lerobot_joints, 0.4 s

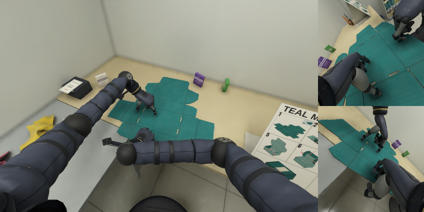R joints 49 -4 -94 95 7 -107 104, 405 112 3, 12 -2 -99, 97 -22 12, 20, tips 17 23 106, 17 71 108, 6 43 74, -10 40 66, -22 39 60. L joints 54 18 -44 51 82 -88 -81, 585 124 14, -6 -1 -100, 18 98 -2, 67, tips 14 11 123, 14 -97 126, 6 -44 74, -10 -40 66, -21 -39 60. Torso joints 695. Base. Head 6 49. Camera 122 8 604, 66 7 -75, 10 -99 0
{"right_j1.pos": 49.1, "right_j2.pos": -3.8, "right_j3.pos": -94.1, "right_j4.pos": 95.5, "right_j5.pos": 6.9, "right_j6.pos": -107.3, "right_j7.pos": 104.4, "right_grip.pos": 20, "right_thumb_x.pos": 16.8, "right_thumb_y.pos": 22.7, "right_thumb_z.pos": 106.3, "right_index_x.pos": 16.7, "right_index_y.pos": 71.1, "right_index_z.pos": 107.6, "right_middle_x.pos": 6.2, "right_middle_y.pos": 43.5, "right_middle_z.pos": 73.9, "right_ring_x.pos": -10.1, "right_ring_y.pos": 40.1, "right_ring_z.pos": 66.0, "right_little_x.pos": -21.6, "right_little_y.pos": 39.4, "right_little_z.pos": 59.9, "left_j1.pos": 53.5, "left_j2.pos": 17.8, "left_j3.pos": -43.6, "left_j4.pos": 51.1, "left_j5.pos": 81.5, "left_j6.pos": -87.6, "left_j7.pos": -81.4, "left_grip.pos": 69, "left_thumb_x.pos": 14.0, "left_thumb_y.pos": 10.9, "left_thumb_z.pos": 122.5, "left_index_x.pos": 14.4, "left_index_y.pos": -97.2, "left_index_z.pos": 125.5, "left_middle_x.pos": 6.1, "left_middle_y.pos": -44.0, "left_middle_z.pos": 74.0, "left_ring_x.pos": -9.9, "left_ring_y.pos": -39.7, "left_ring_z.pos": 66.1, "left_little_x.pos": -21.4, "left_little_y.pos": -39.1, "left_little_z.pos": 59.5, "t1.pos": 695.3, "forward.pos": 0.0, "left.pos": 0.0, "turn_left.pos": 0.0, "pan.pos": 6.0, "tilt.pos": 49.0}

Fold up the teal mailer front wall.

{"right_j1.pos": 48.1, "right_j2.pos": -3.5, "right_j3.pos": -93.1, "right_j4.pos": 93.6, "right_j5.pos": 5.8, "right_j6.pos": -105.3, "right_j7.pos": 103.0, "right_grip.pos": 20, "right_thumb_x.pos": 16.4, "right_thumb_y.pos": 23.0, "right_thumb_z.pos": 106.1, "right_index_x.pos": 16.8, "right_index_y.pos": 71.4, "right_index_z.pos": 107.9, "right_middle_x.pos": 6.2, "right_middle_y.pos": 43.6, "right_middle_z.pos": 74.5, "right_ring_x.pos": -10.1, "right_ring_y.pos": 40.1, "right_ring_z.pos": 66.3, "right_little_x.pos": -21.4, "right_little_y.pos": 39.4, "right_little_z.pos": 60.1, "left_j1.pos": 53.2, "left_j2.pos": 17.0, "left_j3.pos": -44.3, "left_j4.pos": 48.8, "left_j5.pos": 80.7, "left_j6.pos": -86.8, "left_j7.pos": -82.2, "left_grip.pos": 54, "left_thumb_x.pos": 17.9, "left_thumb_y.pos": 7.7, "left_thumb_z.pos": 123.9, "left_index_x.pos": 15.1, "left_index_y.pos": -91.5, "left_index_z.pos": 126.6, "left_middle_x.pos": 6.1, "left_middle_y.pos": -44.0, "left_middle_z.pos": 73.9, "left_ring_x.pos": -9.9, "left_ring_y.pos": -39.7, "left_ring_z.pos": 65.8, "left_little_x.pos": -21.3, "left_little_y.pos": -39.5, "left_little_z.pos": 59.2, "t1.pos": 694.2, "forward.pos": 0.0, "left.pos": 0.0, "turn_left.pos": 0.0, "pan.pos": 5.9, "tilt.pos": 48.8}
